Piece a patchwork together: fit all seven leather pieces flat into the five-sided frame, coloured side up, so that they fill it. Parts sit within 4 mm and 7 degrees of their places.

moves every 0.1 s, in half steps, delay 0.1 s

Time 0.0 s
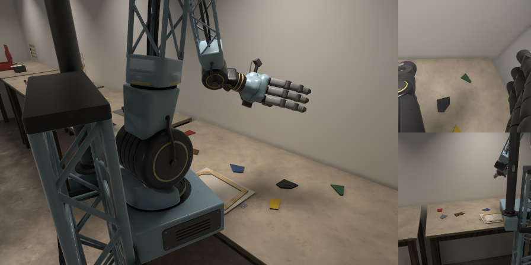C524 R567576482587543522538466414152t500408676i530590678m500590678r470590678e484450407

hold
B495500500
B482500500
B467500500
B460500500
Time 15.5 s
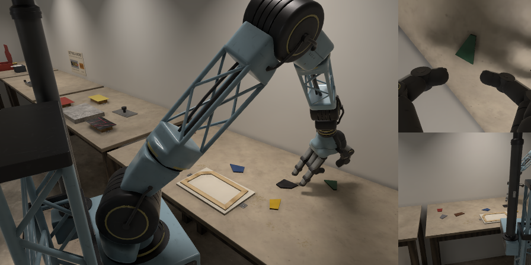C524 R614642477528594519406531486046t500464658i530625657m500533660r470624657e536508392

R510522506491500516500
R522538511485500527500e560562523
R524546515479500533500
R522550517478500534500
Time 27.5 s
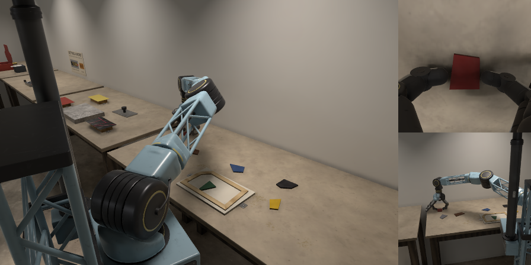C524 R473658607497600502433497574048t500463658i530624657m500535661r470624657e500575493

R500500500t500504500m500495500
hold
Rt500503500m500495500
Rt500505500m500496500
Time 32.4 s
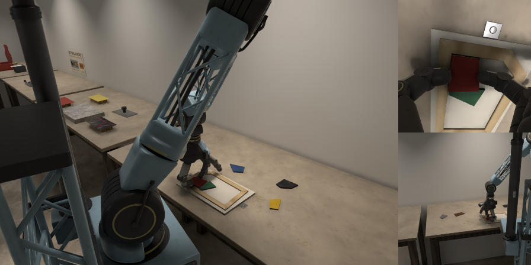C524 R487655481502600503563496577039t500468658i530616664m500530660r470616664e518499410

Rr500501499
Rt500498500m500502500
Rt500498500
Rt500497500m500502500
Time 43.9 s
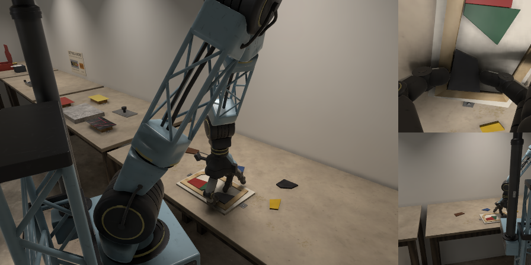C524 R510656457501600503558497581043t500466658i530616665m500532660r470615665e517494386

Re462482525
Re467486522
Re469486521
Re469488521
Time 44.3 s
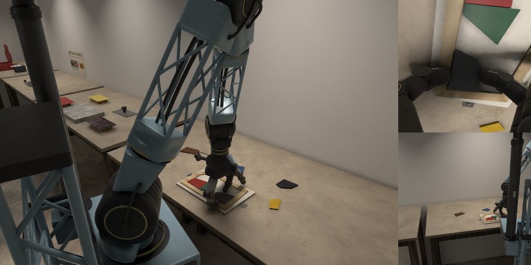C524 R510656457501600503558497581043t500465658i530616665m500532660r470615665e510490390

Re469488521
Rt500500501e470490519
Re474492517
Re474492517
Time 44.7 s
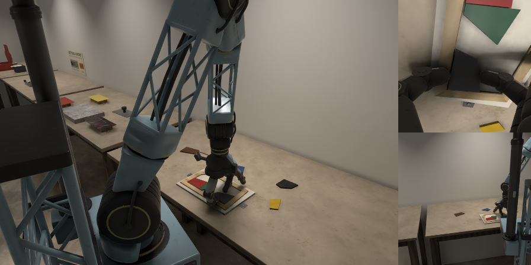C524 R510656457501600503558497581043t500465658i530616665m500532660r470615665e504488394

Re476492519
Re477494517
Re478494516
Re478494516
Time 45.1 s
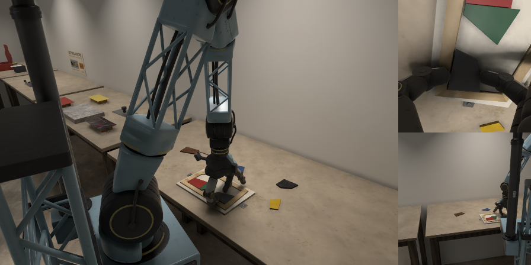C524 R510656457501600503558497581043t500466658i530616665m500532660r470615665e499486398

Re478494516
R500490500
R500474500
R510450495503510497500i500503498r500503498
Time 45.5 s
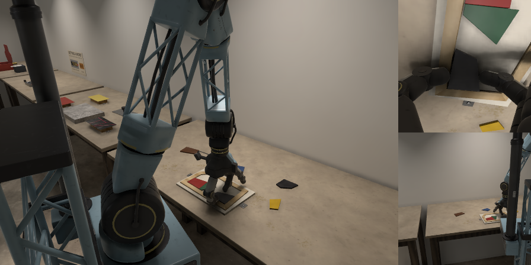C524 R510654457501600503558497581043t500465659i530616665m500532660r470615665e495485400

R525428490505522494500t500500499i500506495r500506495
R548426481512544492500t500504500i500508492m500496500r500509493
R578444472519568490500t500503499i500506495m500497499r500505496
R593472467519582490500i500506495m500499500r500504497
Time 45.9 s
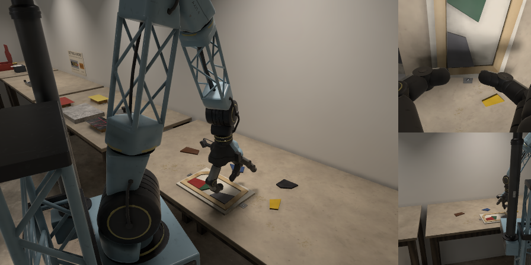C524 R517641455507599508574489566040t500467658i530619662m500530660r470623659e479479391

R591496468517580493500m500499499
R583512472515574495500m500499500
R583516472515572495500t500501500i500501499m500498500r500499501
R583516472517572493500i500499501m500498500r500497502
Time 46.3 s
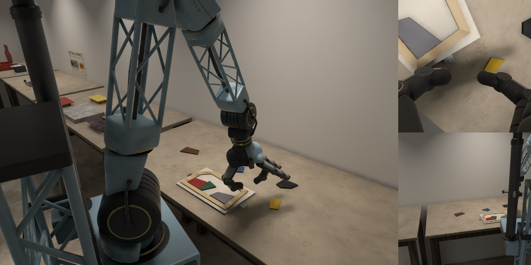C524 R536640449518598514597481514037t500468658i530623658m500529660r470625657e477479389

R575512475518566495500i500502498m500500501r500500499
R558508479514550496500m500501500r500501499
R539500483510532498500
R517500493505516497500
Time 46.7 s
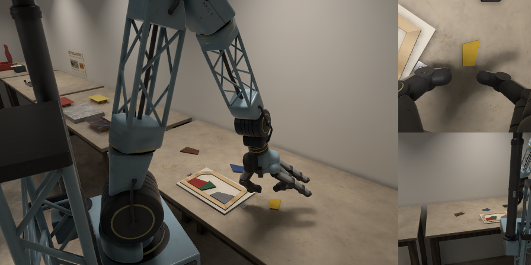C524 R550642445526595515594479471036t500469658i530623659m500528660r470624657e483480391

R505500497
hold
hold
R503510503495498506500
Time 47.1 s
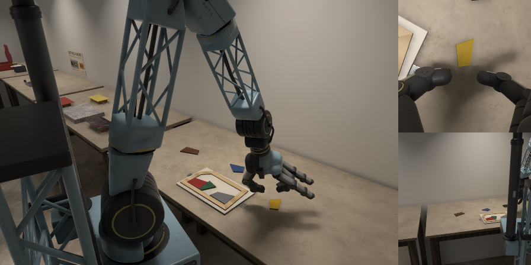C524 R551642444527595516592479467036t500469658i530623659m500529660r470624657e483480392

R509520505491500513500
R518538510486500522500
R521548513483500528500
R522552514483500528500
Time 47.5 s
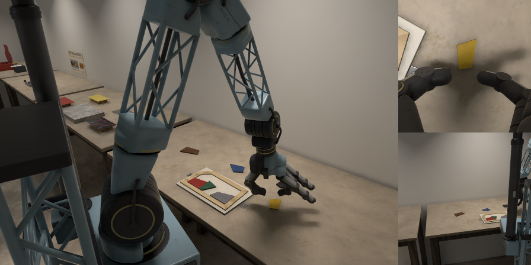C524 R553647445517598509594487469036t500469658i530623659m500529660r470624657e491483394

R519550511485500524500e594544521
R510540506490500515500
R504528501
R500514500
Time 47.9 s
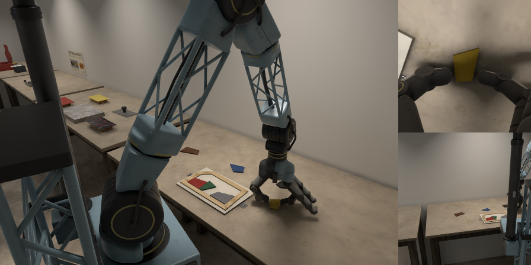C524 R556657447502600499595498469036t500469658i530623659m500529660r470624657e510492398

R499508502
R500504500
hold
hold
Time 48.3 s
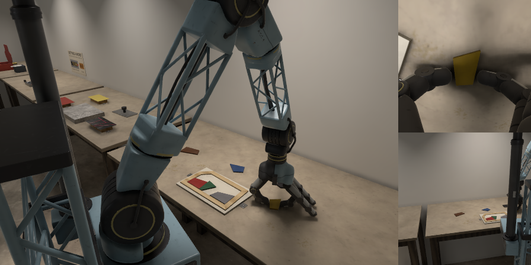C524 R556658447502600499595497469036t500469658i530623659m500529660r470624657e512493400

Rt500502500i500502498m500499500
Rt500505500m500495500
R500500500
Rt500504500m500495500
Rt500503500m500495500
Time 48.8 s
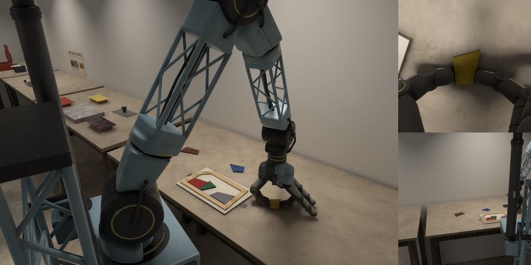C524 R556658447503600499595497469029t500472658i530622659m500525660r470624657e512493399

hold
Rt500499499i500502498m500499499
Ri500500499m500499499r500496503
Rt500501499i500499501m500497499r500495504
Rr500494505
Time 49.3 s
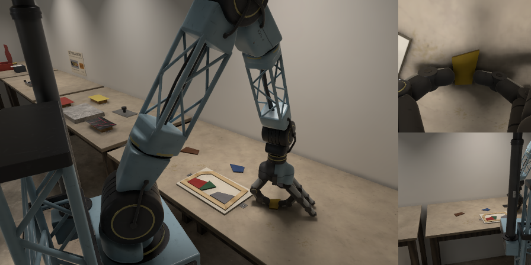C524 R556658447503600499595497469026t500473658i530620662m500523660r470622659e512493399

Ri500501499r500496504
Rr500496503
Rr500498502
R500498500i500498501r500500499
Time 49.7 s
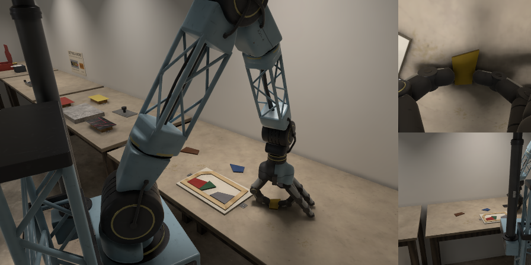C524 R556658447503600499595497469026t500473658i530620661m500522660r470616664e512493399

R500490500i500497502r500499500
R498476499501498496500i500497503r500502498
R492450501508492485500
R480432504514482478500
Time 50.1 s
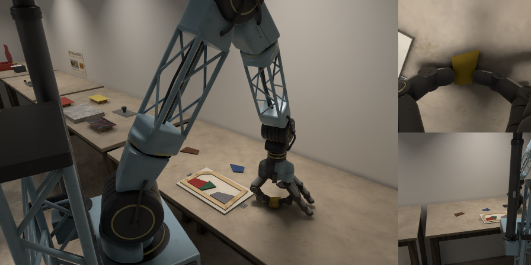C524 R556655447505600500595496470026t500473658i530617663m500522660r470613666e510491399

R462430510516458469500i500501499r500505496
R446442516513438464500i500503497
R432460523504420469500
R424480529492408479500i500499501
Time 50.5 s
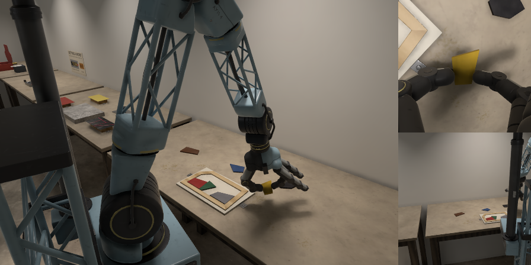C524 R548642450524596516597475502026t500473658i530618663m500522660r470616664e488482392

R428496530484408488500
R434502530480416496500
R437502527479420500500i500500499e516502485
R434504530480416501500e526504486
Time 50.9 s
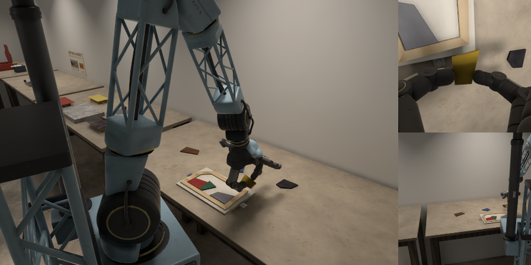C524 R533640456521596519574472561026t500473658i530617664m500522660r470616664e479479389

R430504532480408501500i500500499e530504487
R426514533479406503500i500499501e556512496
R429528533476406509500
R433542534477408511500
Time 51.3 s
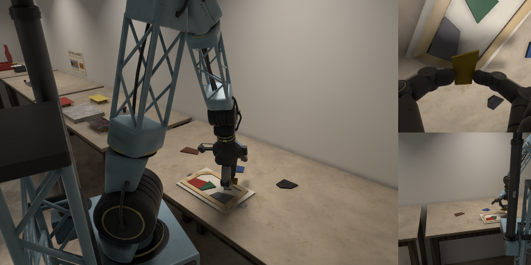C524 R518642461510598514520484597026t500473658i530616663m500522660r470616664e484480387

R433550534479410511500
R440546530485424508500
R460534518492452506500
R481518507497476503500
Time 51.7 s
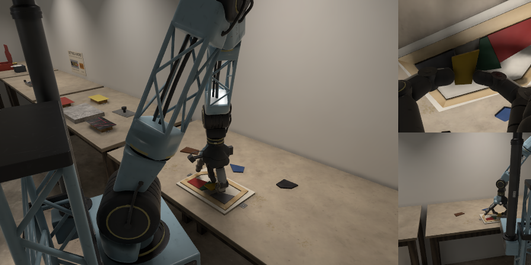C524 R505651467499600503463497593026t500473658i530615664m500522660r470616664e506489394

hold
hold
R500500500
hold
hold
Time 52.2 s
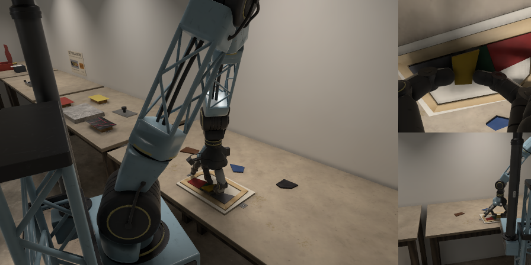C524 R504653468498600502457497590026t500473658i530615664m500522660r470616664e510491396

R501502498501500498500
R501504498
R500508500
R500510500
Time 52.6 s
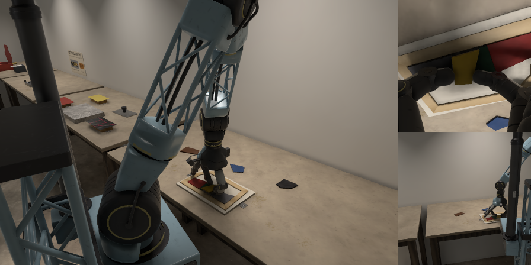C524 R504654468499600503457497590026t500473658i530615664m500522660r470616664e510491397

R500510500
R498506499t500501500m500499499r500502499
Rt500501500m500499500r500501500
Rt500499500m500501500
